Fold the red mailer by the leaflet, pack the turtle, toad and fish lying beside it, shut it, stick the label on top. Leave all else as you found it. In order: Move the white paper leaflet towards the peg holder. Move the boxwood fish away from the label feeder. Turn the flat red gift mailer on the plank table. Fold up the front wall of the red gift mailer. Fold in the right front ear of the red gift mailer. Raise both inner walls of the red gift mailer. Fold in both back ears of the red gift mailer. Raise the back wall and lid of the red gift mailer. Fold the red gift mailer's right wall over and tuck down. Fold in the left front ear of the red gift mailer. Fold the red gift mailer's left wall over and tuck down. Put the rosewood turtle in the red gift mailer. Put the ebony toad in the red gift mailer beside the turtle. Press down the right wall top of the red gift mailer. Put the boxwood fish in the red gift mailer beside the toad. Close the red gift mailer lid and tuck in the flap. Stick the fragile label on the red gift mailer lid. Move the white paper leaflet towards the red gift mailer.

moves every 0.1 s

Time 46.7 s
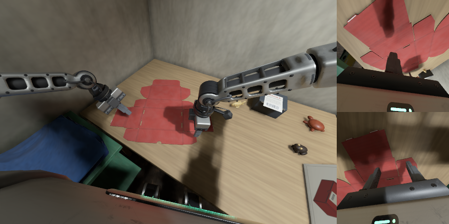C552 R531612314500600505494505400070e587517291 L455607332550586501564462567000e384530282 E510552

R483499476e490498504 L518496513504515490500
R480499480 L520496512504516490500
R477499484500500500500 L523497512505516490500
R474499489 L528498512505515490500
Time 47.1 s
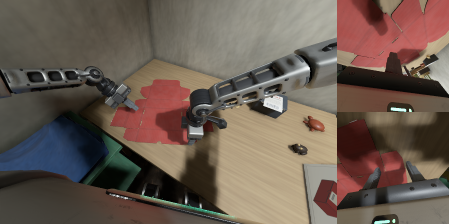C552 R522611305500600505495505400070e582516294 L464605338562578493571448548000e389534289 E510552

R472499493 L534498510504515490500
R472499497 L542498508504515490500e527510525
R473499500 L548499505504514491500
R475499502 L551501500503510493500
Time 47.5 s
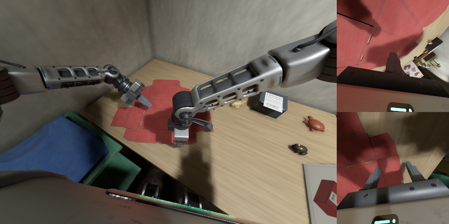C552 R510611303501600505495505400070e571518297 L482605342570569483571435529000e401539299 E510552

R478499502 L550503494502506496500
R482499502 L543503493502504497500
R486499502 L533502493
R493500502 L517501496
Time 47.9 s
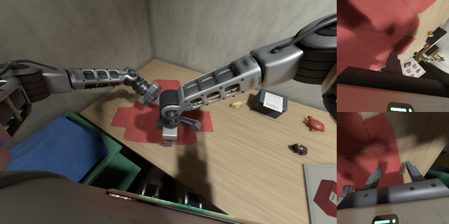C552 R502610304500600505495505400070e565520298 L500606339572566479569431522000e411543305 E510552

R498500501 L505500499500501500500
hold
L500500500
hold
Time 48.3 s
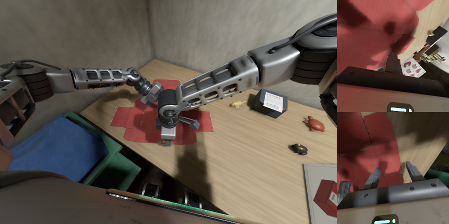C552 R502610304500600505495505400070e564520298 L502606339572566478569431522000e412544306 E510552

hold
hold
R500506500 L500508500
R500512500 L500515500
R500514500 L500518499
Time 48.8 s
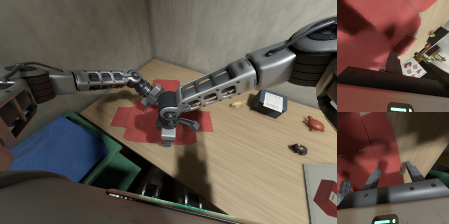C552 R502613304500600505495505400070e564521298 L502609339572566478569431522000e413545306 E510552

R500513501 L500517500e504506500
R500513501 L500516500e506507501
R500512500 L500515500e505508500
R499506502 L500513499e503506499
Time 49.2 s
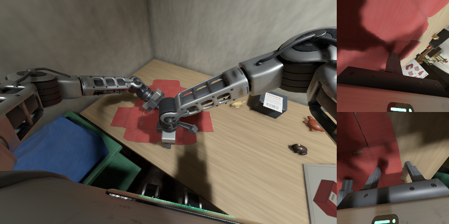C552 R502618304500600505495505400070e563525298 L502616339572566478569431522000e415549306 E510552

R499503503 L499511500
R500503507501501500500
R500503511
R500502515 L499510499
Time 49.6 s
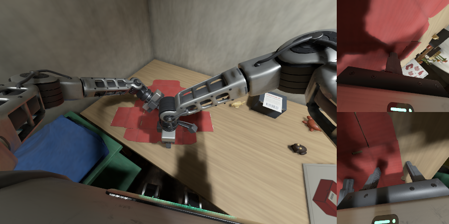C552 R502619306501600504495504400071e563526299 L502617339573565479568430521000e415550306 E510552

R501502516
R501501513
R501499512
R501497511
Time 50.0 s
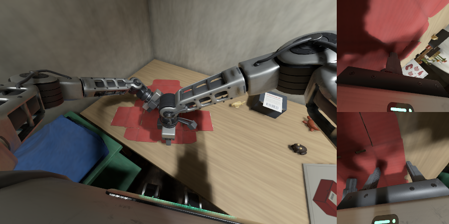C552 R502618308501600504494504400071e563526299 L502617340573565480568430521000e415550306 E510552

R501496508
R501495507
R501494507
R501494507
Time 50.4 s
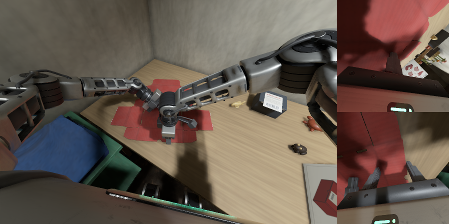C552 R502617309501600504494504400071e563525299 L502617340573565480568430521000e415550306 E510552

R501493507
R501491508
R501490509
R501489510
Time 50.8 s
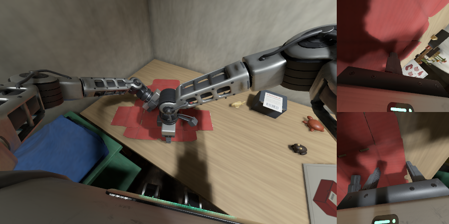C552 R502614309501600504494504400071e564524299 L502617340573565480568430521000e415550306 E510552

R501487511
R501486513
R502486515e501490499
R502485519e501490499
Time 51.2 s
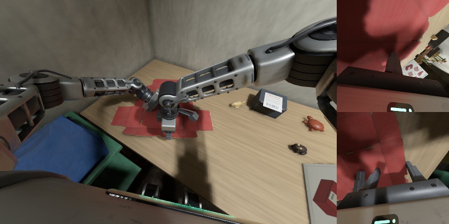C552 R502609312501600504495504400071e564520298 L502617340573565480568430521000e415550306 E510552

R502485522e501492499
R502487524
R503490526
R503494529
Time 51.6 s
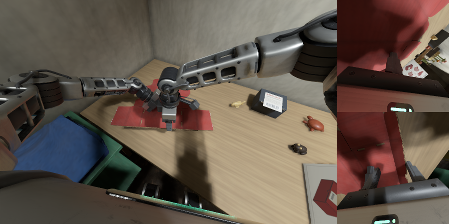C552 R502602319500600504495504400071e565518298 L502617340573565480568430521000e415550306 E510552

R503498529
R503504529503500503500
R503508527503500506500
R503513524502500507500
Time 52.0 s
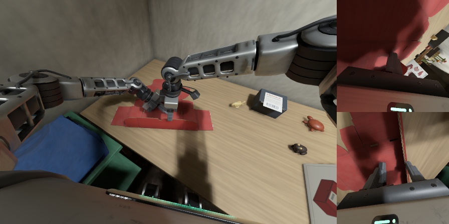C552 R503601330496600505494505400070e566521298 L502617340573565480568430521000e415550306 E510552

R503517521502500507500
R503521517502500507500
R502523513501500506500
R502523508500500504500
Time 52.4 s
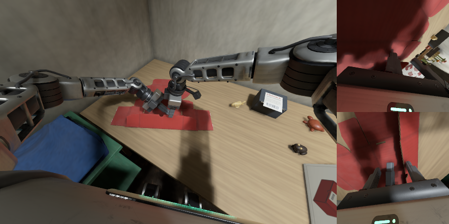C552 R503607337486599505493505400070e568528298 L502617340573565480568430521000e415550306 E510552

R501520509501500503500
R501524508
R501526507
R501527506
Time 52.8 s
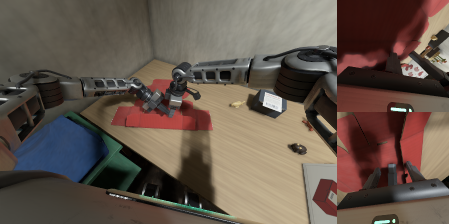C552 R503610340483598503493502400071e567531299 L502617341573565481568430521000e415550307 E510552

R501528505
R501527504
hold
hold
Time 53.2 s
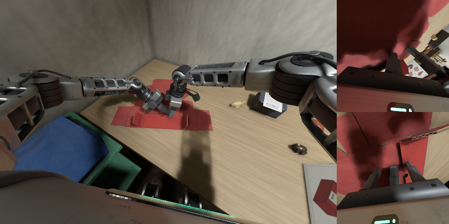C552 R504613341483598504493502400070e567533299 L502617340573565480568430521000e415550306 E510552

hold
R501511499
R501505498
R500497496
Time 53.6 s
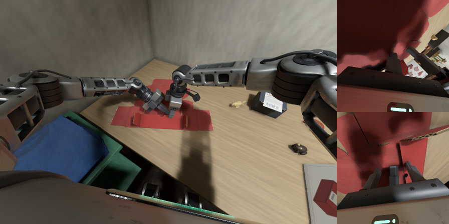C552 R504612340483598505493504400070e567532298 L502616340573565480568430521000e415550306 E510552

R500490493502500499500
R500484491502500496500
R500482488501500494500
R499481487500500494500
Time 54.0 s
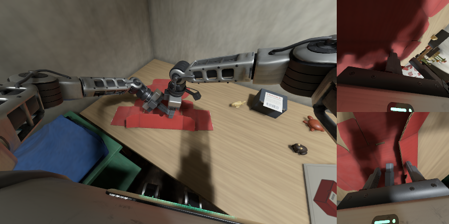C552 R504607336487599506494505400070e568526298 L502616340573565480568430521000e415550306 E510552

R499480487500500494500 L499507495
R498478485500500495500e495477499 L500494495
R498476483500500495500 L500478495
R499478484499500495500 L500466499
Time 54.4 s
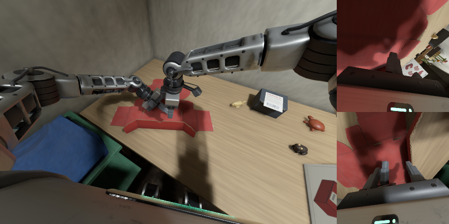C552 R503596329496600506494506400070e567516297 L502612338572566479569431522000e413546306 E510552

R499483487499500496500 L500467500
R499491493499500497500 L500481500
hold
R500501500500500500500
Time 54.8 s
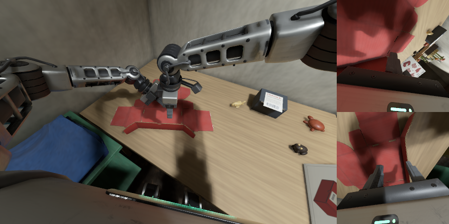C552 R503591325501600505494505400070e566512297 L502603338572566479569431522000e411542306 E510552

hold
hold
hold
hold
R504501497500495500520 L495501500501501503540
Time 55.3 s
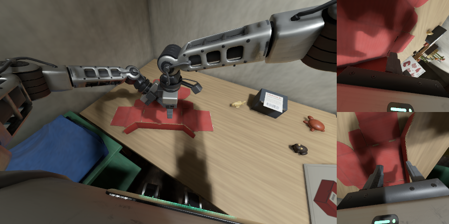C552 R503592325500600506495506400070e566513297 L502603338572566478570432522000e411542306 E510552

R507501493500489499500 L491502500503501505540
R510501490500485499500 L488502500504501507540
R511501489500483498500 L485504499503502509540e499485502
R512501489501481498500 L484503499504503511540e499483502
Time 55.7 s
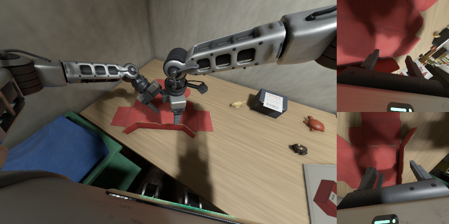C552 R507592321501600506519506402090e570512296 L496605338563575480578440516083e410538306 E510552

R512502488500481499500 L483503499505503511517e497485500
R512502488500482499500 L482503499504502511500
R511501488500482498500 L482503500504502511500
R511501488500481498500 L482504499505502511500
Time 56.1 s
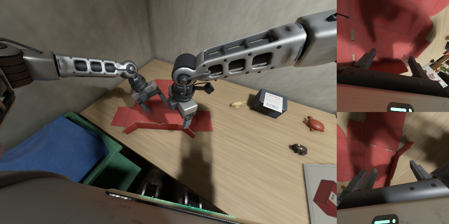C552 R513593316501600507546505411090e576511294 L488606338548586484587453510090e409532306 E510552

R511501488500481499500 L482503499505502511500
R512502488500482499500 L483502499504503511500
R512502488500482498500 L483502500504503511500
R511502488500482498500 L482503500504502511500
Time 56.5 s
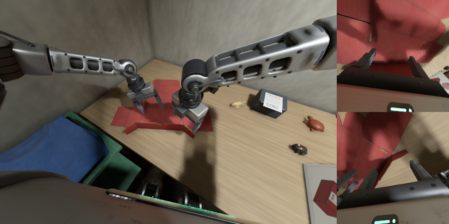C552 R518593310501600508569505428090e581511293 L480607337533594488594467504090e408527306 E510552

R511501488500481498500 L482503499504502511500
R512501488500481499500 L482502499505503511500
R512502488500482499500 L482502499505503511500
R512502488501482498500e509495494 L482502500504502511500e503488501
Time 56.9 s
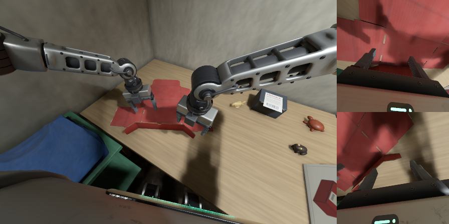C552 R523594305501600508586503450090e587510290 L472608337517598494599483499090e408523305 E510552

R511501488501482498500 L483502500504502511500
R511501488500482499500 L483504499504503511500
R512501488500481499500 L485508500504502510500e501502501
R512502488500481498500 L490514500503501506500e500510501
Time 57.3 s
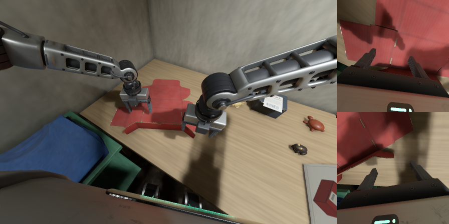C552 R528594300500600510597502477090e592509287 L465610337501600500600499495090e409520306 E510552

R511506490500483498500 L495519500501501503500e501514502
R509518496500487499500 L498520500e502512502
R506530503500491499500 L500518500e504509503
R504535508 L500516500e503507502
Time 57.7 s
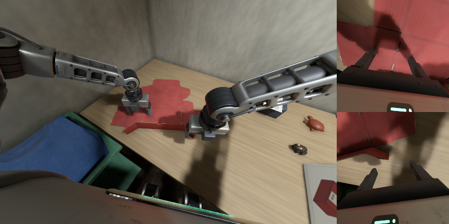C552 R532604299501600510600500494090e594513287 L465619337500600500600500494090e410526307 E510552

R502532510 L500512500
R501531509 L499512500
R502527511501500500500
R512516513505500500500
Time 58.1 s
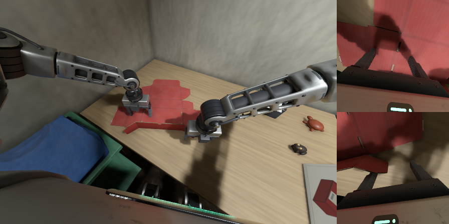C552 R533616304501599511600500494090e592521290 L465618337500600500600500494090e411526308 E510552

R521504516509500500500e519505489
R521499519508500500500e519505488
R515500523e513504492
R508500526499500499500
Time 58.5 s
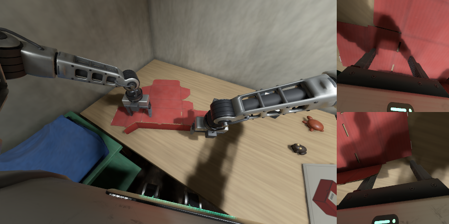C552 R540616312501598520600500494090e599524286 L465619338500600500600500494090e411526308 E510552

R501501527496500499500
R493501527493500500500
R486501526490501501500
R479501521488501501500
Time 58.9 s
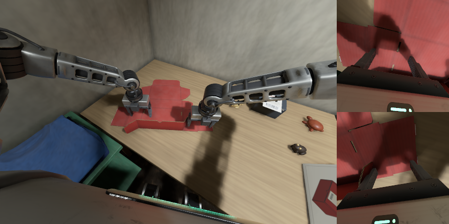C552 R538617322501599510600500494090e593525290 L465619338500600500600500494090e411526308 E510552

R475501515487500501500
R475501508487500501500
R476500503488500502500
R479499498489500501500
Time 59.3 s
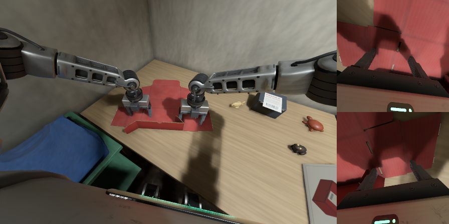C552 R526617325499599489600500494090e582530295 L465619338500600500600500494090e411526308 E510552

R482500494491500500500
R484500492494500500500
R487501490495500501500
R491501490
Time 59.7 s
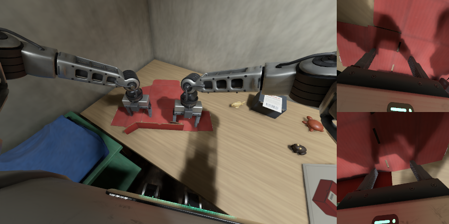C552 R520616321499598480600500494090e576532297 L465619338500600500600500494090e411526308 E510552

R494501492
R497500496499500500500
R500501500499500500500
R506502507501500500500
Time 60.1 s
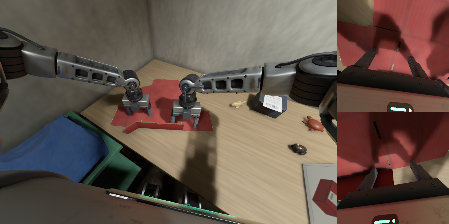C552 R519616320498598480600500494090e576532297 L465619338500600500600500494090e411526308 E510552

R512502514503500499500
R519501516506500499500
R523501513509500499500 L499510499
R526502508513500499500 L498499499
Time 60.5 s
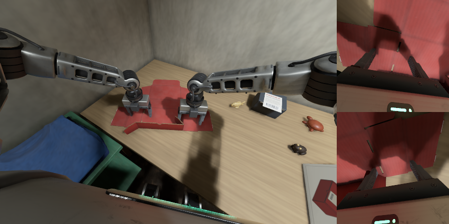C552 R528617325500600491600500494090e581531295 L465619337500600500600500494090e411526308 E510552

R525502502513499499500 L494488499
R520500500508499500500e518489492 L479485500500500498500e493494495
R515498503503500501500 L462490499500500497500e466496477
R515498506500500502500 L454497499500500497500e459508470
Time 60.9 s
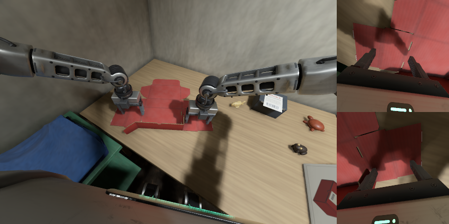C552 R536616326499600502600501494090e589526291 L453614336502600500600498494090e403523302 E510552

R517498507 L454499499500500497500e465509470
R518499506499500502500 L463500499500500498500e475506476
R517498507499500502500 L472499499
R514499506499500502500 L484500499
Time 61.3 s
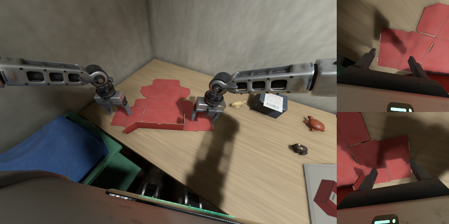C552 R543615329496600500600504494090e595526289 L438613336505600500600495494090e391526291 E510552

R511500504 L495501500500500500500
R506500502
R502500501
L500500500
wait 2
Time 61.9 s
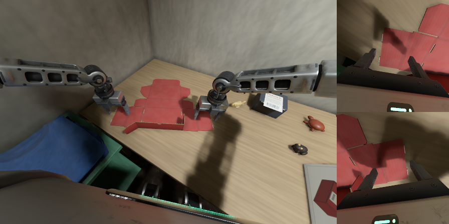C552 R546615330495600500600505494090e596526287 L438613336505600500600495494090e390526290 E510552

R499504500 L501505500
R499508501 L502511500
R499510501 L502513500
R498509501 L502511500
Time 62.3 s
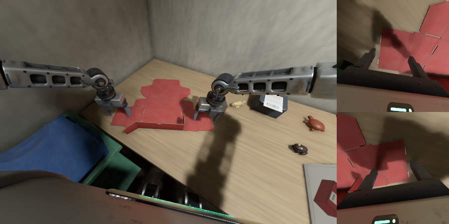C552 R545617330495600500600505494090e595528288 L439617336505600500600495494090e391527291 E510552

R495506500 L505507500
R492503501 L508503499
R490502501 L510501499
R489501501 L508500500
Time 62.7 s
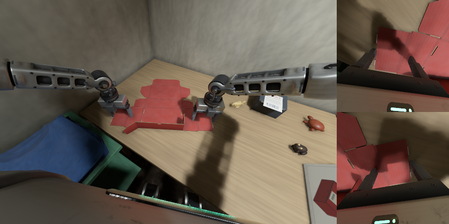C552 R544618331497600500600503494090e593528289 L441618336504600500600496494090e393527293 E510552

R493499500 L505498500
R493496500 L505495500500500498500
R494494500 L505494500
R494494500 L505494500
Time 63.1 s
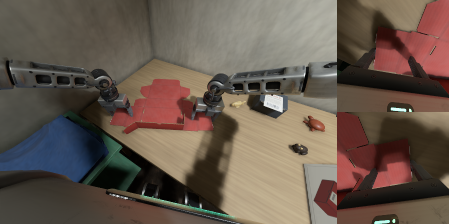C552 R543617331497600500600503494091e593528289 L441617336504600500600496495091e393527293 E510552

R494494500 L505494500
R493493500 L506492500
R493490500 L507490499
R491488500 L508488499
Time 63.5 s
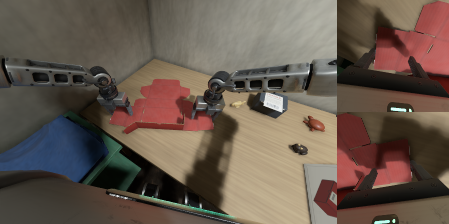C552 R543614331497600500600503494091e594526289 L441614336504600500600496495091e392526292 E510552

R489486500 L510486499
R487484501 L512484499
R483483501 L516483499
R479483501 L519484499
